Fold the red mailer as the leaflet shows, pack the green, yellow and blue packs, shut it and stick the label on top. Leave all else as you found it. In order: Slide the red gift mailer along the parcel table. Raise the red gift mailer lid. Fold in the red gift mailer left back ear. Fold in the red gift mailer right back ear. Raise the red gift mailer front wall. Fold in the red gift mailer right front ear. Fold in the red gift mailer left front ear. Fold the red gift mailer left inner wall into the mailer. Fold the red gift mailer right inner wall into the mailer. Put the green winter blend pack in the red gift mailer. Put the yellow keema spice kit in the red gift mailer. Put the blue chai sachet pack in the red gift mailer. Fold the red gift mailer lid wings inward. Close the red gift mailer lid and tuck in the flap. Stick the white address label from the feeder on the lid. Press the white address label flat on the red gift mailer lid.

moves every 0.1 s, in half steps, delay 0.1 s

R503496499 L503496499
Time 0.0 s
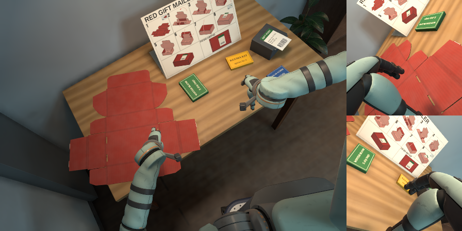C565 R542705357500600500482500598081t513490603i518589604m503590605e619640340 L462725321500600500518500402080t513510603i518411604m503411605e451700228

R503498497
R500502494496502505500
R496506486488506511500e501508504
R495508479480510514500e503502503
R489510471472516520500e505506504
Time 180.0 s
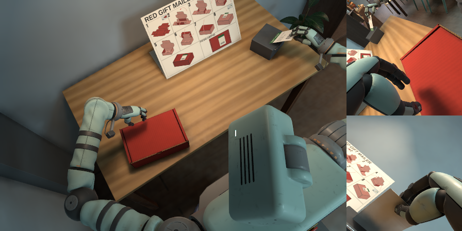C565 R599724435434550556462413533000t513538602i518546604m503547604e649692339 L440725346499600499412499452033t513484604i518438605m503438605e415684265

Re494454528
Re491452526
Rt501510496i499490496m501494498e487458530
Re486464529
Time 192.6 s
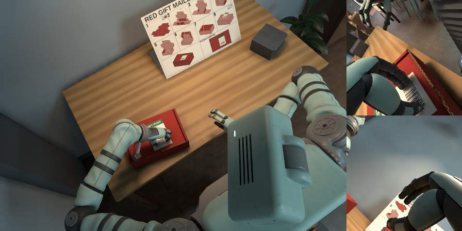C565 R513726345435550557462414533035t512515604i518563605m504563605e593704369 L461737329499600499409499458033t513484604i518438605m504438605e413691254

L490454492
L462454480
L437460469
L425466461
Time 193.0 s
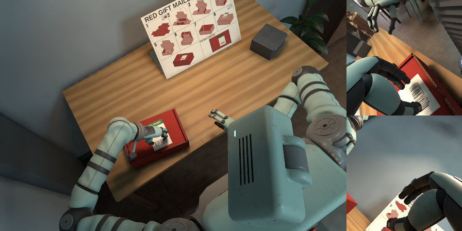C565 R513726345435550557462414533035t512515604i518563605m504563605e593704369 L455729326499600500409499458033t513484604i518438605m504438605e411684248

L421470459
L418470461
L420472461
L428474464
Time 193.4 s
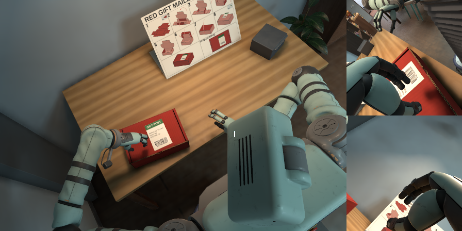C565 R513726345435550557462414533035t512515604i518563605m504563605e593704369 L437722318500600500409500458033t513484604i518438605m504438605e409677237

L442478471
L472486484
L493494495
hold
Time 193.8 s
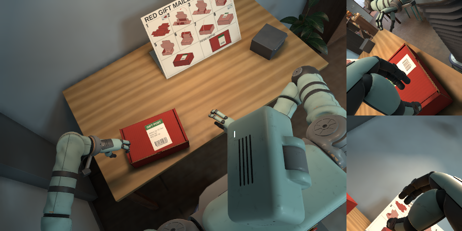C565 R513726345435550557462414533035t512515604i518563605m504563605e593704369 L427719313500600500409500458033t513484604i518438605m504438605e409675234

hold
L525506526
L545516552
L555520568
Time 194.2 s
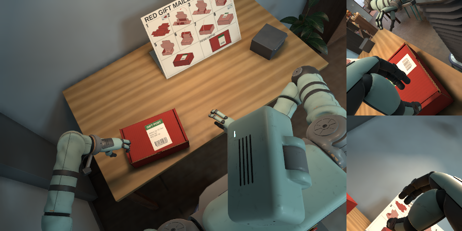C565 R513726344435550557462414533035t512515604i518563605m504563605e593704369 L432721319500600499409499458033t513484604i518438605m504438605e409678240

L559522574
L560524576
L560522576
L561522574
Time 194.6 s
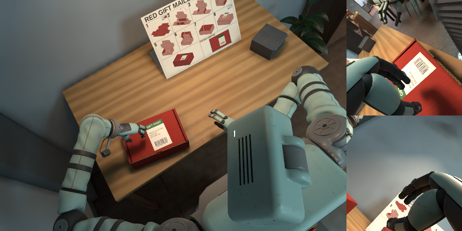C565 R513726345435550557462414533035t512515604i518563605m504563605e593705369 L444727335500600499409499458033t513484604i518438605m504438605e413685257

L558524569
L545532552
L527538533
L512534513
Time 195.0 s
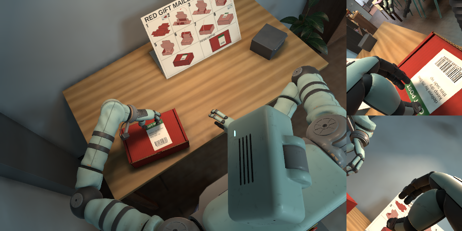C565 R513726345435550557462414533035t512515604i518563605m504563605e593705369 L453733347500600499409499458033t513484604i518438605m504438605e418691269

L504524501
L501512498
Li499499500
Lm500499501
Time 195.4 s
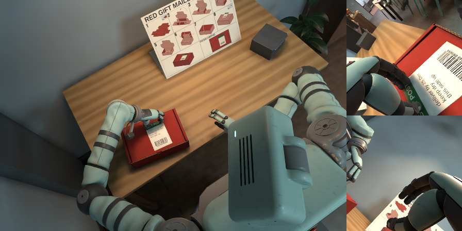C565 R513726344435550557462414533036t512515604i518563605m504563605e593704369 L454737348500600500409500458033t512484604i518438605m504439605e419693270

hold
Lm500498501
hold
L499504497
L499492496
L502480488i500499501m500497502
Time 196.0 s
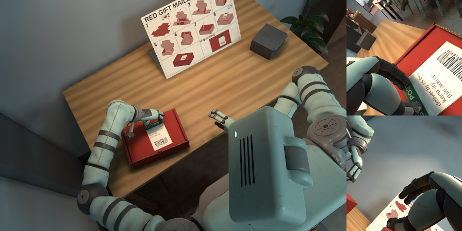C565 R513726345435550557462414533036t512515604i518563605m504563605e593704369 L454737348500600500409500458033t513484604i517438605m503438605e419692269

L511482470m500499500e486484480
L517494457m500501500
L514510467i500501499
L507518486
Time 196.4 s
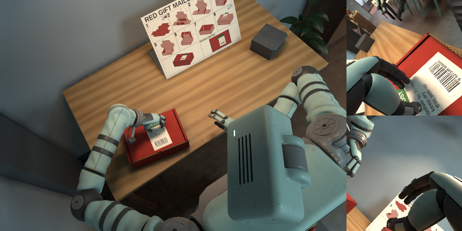C565 R513726344435550557462414533036t512515604i518563605m504563605e593705369 L457737341499600500409499458033t513484604i518438605m503437606e416691264

L501514496
L500504500
L499492496
L501480490
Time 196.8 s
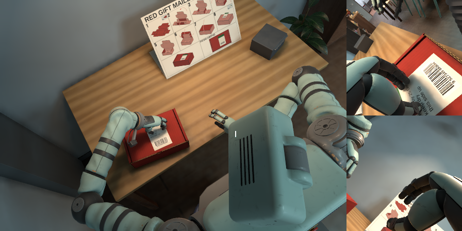C565 R513726345435550557462414533036t512515604i518563605m504563605e593705370 L457737341500600500409499458033t513484604i518438605m503438605e416691264

L509482474
L517496457
L514510467
L507518487
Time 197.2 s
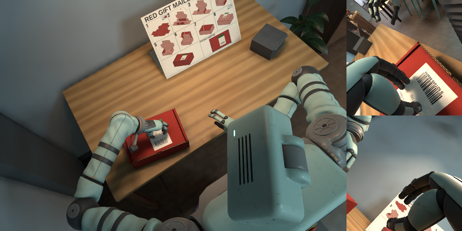C565 R513726345435550557462414533036t512515604i518563605m504563605e593705369 L459736334499600500409499458033t513484604i518438605m503438606e414691258

L501514498
L501504498
L501492496
L501480490
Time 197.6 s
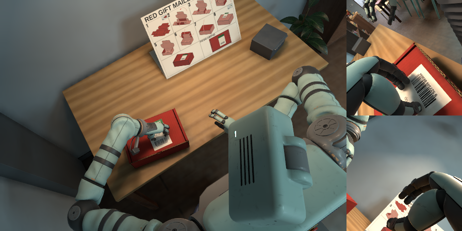C565 R513726345435550557462414533036t512515604i518563605m504563605e593705369 L460737334500600500409500458033t513484604i518438605m503438605e414691258

L509482474
L519496458
L514510467
L505520487
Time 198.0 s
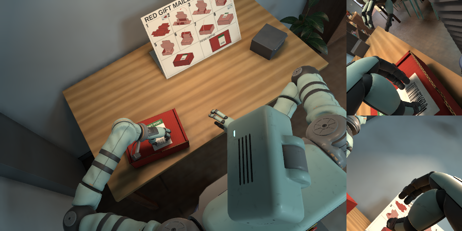C565 R513726345435550557462414533036t512515604i518563605m504563605e593705369 L462736328499600500409499458033t513484604i518438605m503438606e413690253

L501514498
hold
hold
hold
L495476496m500498501
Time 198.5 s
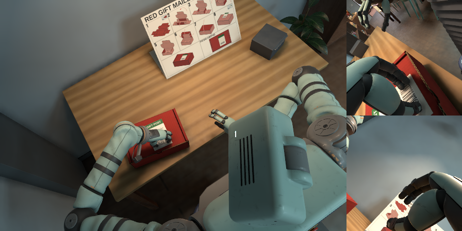C565 R513726345435550557462414533036t512515604i518563605m504563605e593705370 L462738328500600500409500458033t513484604i518438605m504439605e413691253

L484452492t500503501i500497501m500495501
L456446480t500503500m500497500
L427454466i500497500m500498500
L413460459t500503500i500497500m500498500
